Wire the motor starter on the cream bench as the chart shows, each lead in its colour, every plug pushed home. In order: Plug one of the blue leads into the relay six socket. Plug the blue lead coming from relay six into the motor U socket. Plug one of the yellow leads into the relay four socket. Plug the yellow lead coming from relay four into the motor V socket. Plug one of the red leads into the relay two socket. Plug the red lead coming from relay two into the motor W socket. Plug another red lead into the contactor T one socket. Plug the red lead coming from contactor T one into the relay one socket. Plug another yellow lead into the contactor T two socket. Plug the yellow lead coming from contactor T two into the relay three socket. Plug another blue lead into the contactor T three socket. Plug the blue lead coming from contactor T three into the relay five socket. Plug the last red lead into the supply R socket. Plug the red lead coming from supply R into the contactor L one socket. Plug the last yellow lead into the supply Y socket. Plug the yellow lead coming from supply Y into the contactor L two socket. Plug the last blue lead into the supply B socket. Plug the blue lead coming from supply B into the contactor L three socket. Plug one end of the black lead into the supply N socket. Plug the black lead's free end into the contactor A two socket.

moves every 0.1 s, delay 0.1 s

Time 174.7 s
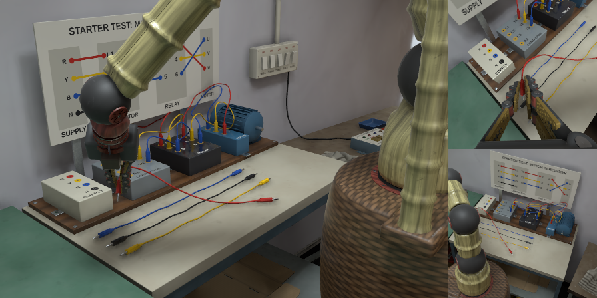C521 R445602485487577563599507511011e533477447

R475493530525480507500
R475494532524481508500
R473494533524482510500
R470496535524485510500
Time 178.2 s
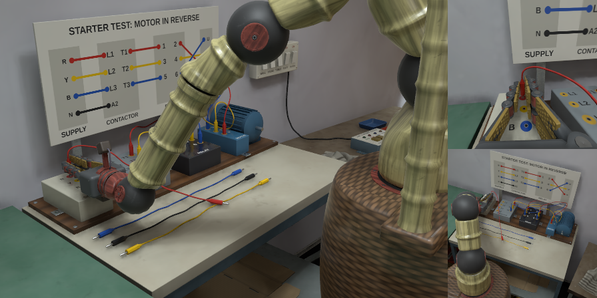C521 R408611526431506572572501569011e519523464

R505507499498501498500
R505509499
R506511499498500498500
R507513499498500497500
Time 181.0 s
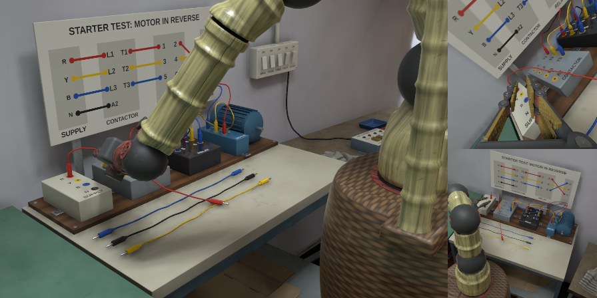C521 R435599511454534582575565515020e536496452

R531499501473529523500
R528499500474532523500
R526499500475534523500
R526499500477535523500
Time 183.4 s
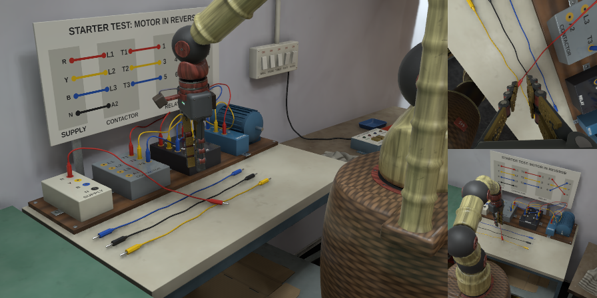C521 R488604517501600507467494594020e563477468

R517525506495534508500
R509529503497521505500
R504527501
R501523500
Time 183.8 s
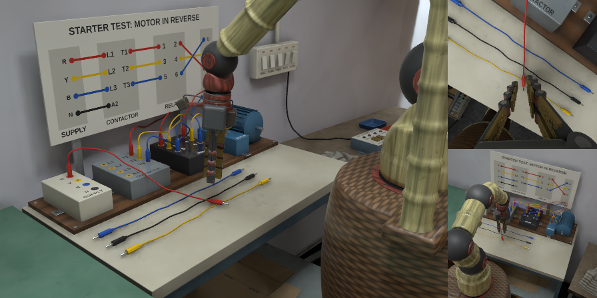C521 R495615519492600501515500599020e567480470

R501516500
R502508500
hold
hold
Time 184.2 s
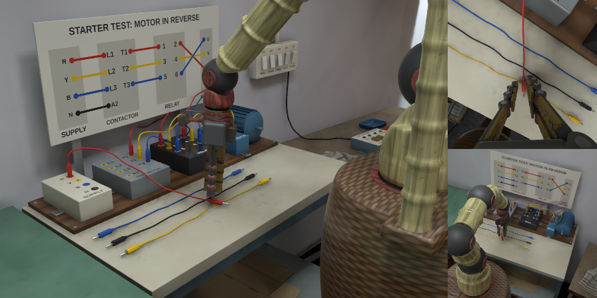C521 R495623519492600501515500599020e564483473

hold
R503502500
R504506501500501501500
R504509501
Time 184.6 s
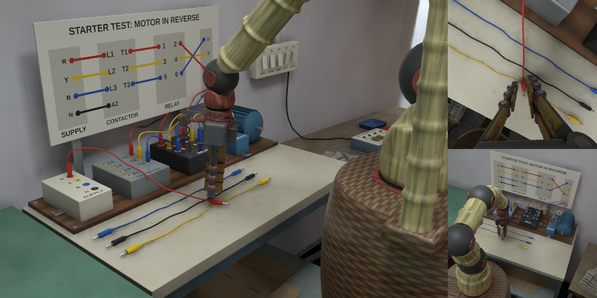C521 R495623519492600501515500599020e564483473

R502508501
R501507500
R500506500
R500504500
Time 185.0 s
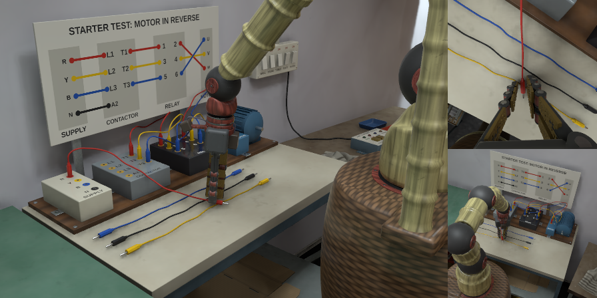C521 R496627520491600501516500599020e562485474

R501502500
hold
hold
R502498500500500500480
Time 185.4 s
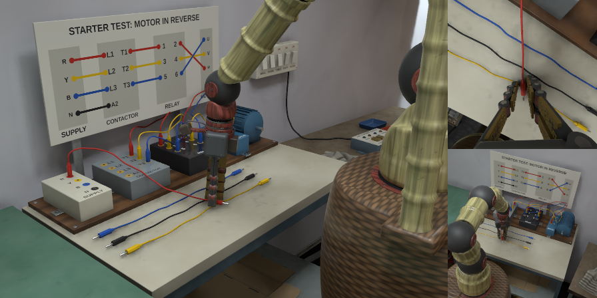C521 R496629520491600501516500599020e561486474

hold
hold
hold
hold
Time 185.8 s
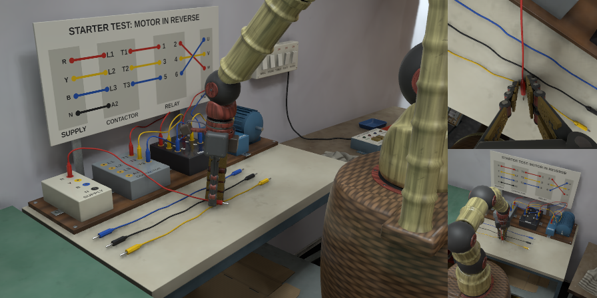C521 R496629520491600501516500599014e562486474

hold
hold
hold
hold
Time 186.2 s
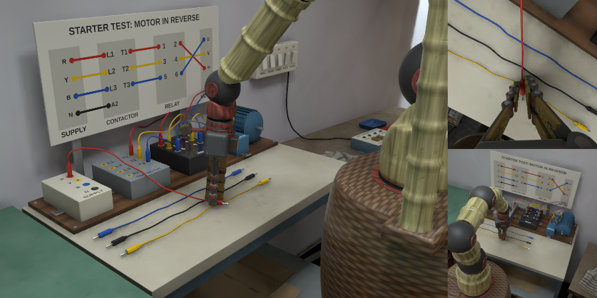C521 R496629520491600501516500599011e562486474

hold
R501485500
R500470500501500501500
R496456500506500505500
R491452499510498510500
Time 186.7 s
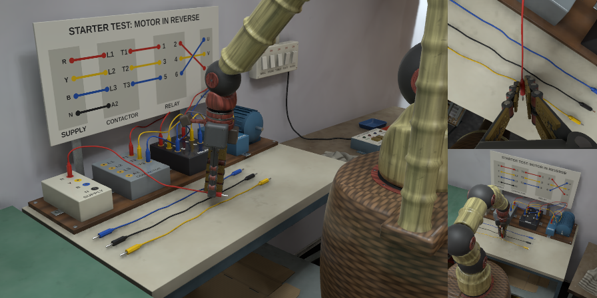C521 R495622520489599503516499599011e564482473

R478457501514495515500
R466468502516493518500
R459479504516494522500
R458485504515495524500
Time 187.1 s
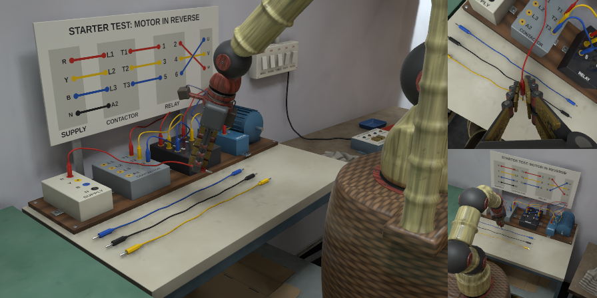C521 R484605520467592522511481597011e575476463

R467490503511497522500
R475493503509499518500
R480495502507501516500
R478495502506504517500
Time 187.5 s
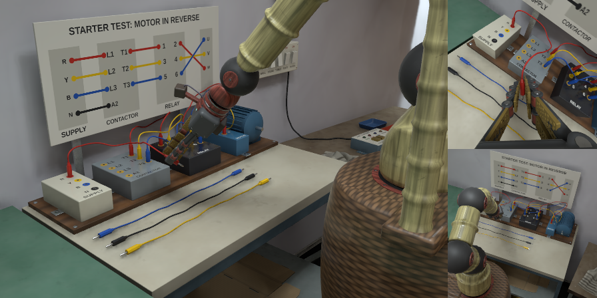C521 R471602522442574534516469594011e575476462

R470494504504509522500
R464495507502513526500
R462495510501516527500
R462495513500517526500
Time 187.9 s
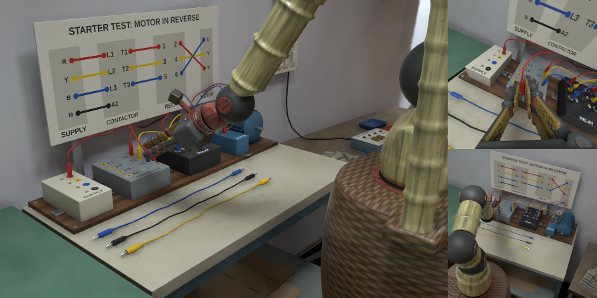C521 R457600524428551547538473588011e566480464

R462496515500518525500
R462497518502517524500
R463498522503517521500
R467500526504515519500
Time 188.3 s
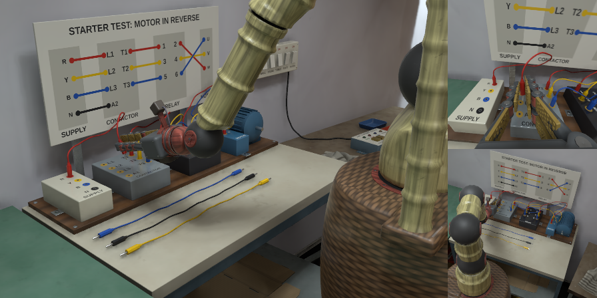C521 R440598531429524566565490575011e548493466

R472502527504511515500
R477505524504507511500
R484508519502504506500
R491511513
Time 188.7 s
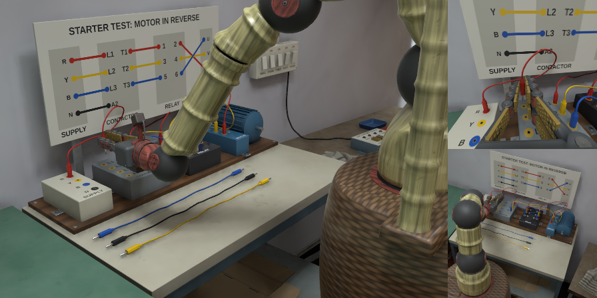C521 R427600542436507577577500564011e533509469

R497512506
R501511502500500500500
R502506500
hold
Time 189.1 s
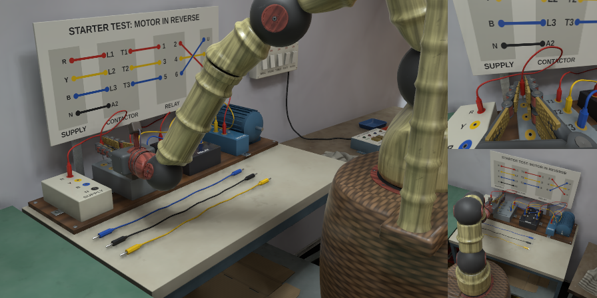C521 R425605544437507577577500564011e529516471

hold
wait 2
R502500501501500501500
R503501501
R503504501501500501500
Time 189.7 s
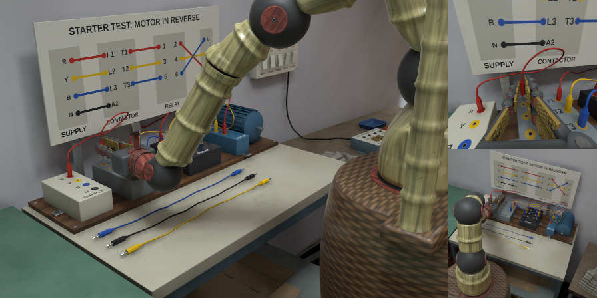C521 R425605544437506577577500563011e529517471

R502505500
R502506500
R501505500
R501503500
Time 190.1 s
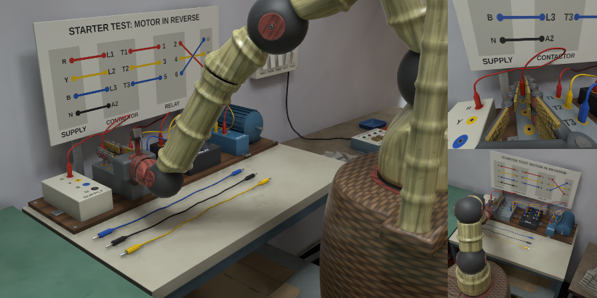C521 R426608545437505577577500563011e528519472

R502504500
hold
hold
hold
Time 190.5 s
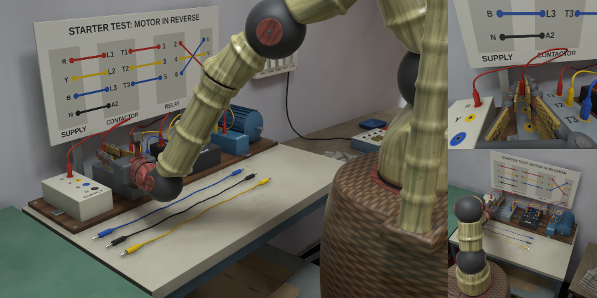C521 R425610545436504577577501564011e527521472

R503502499
R502504499
R503506499
R503507499499500499500
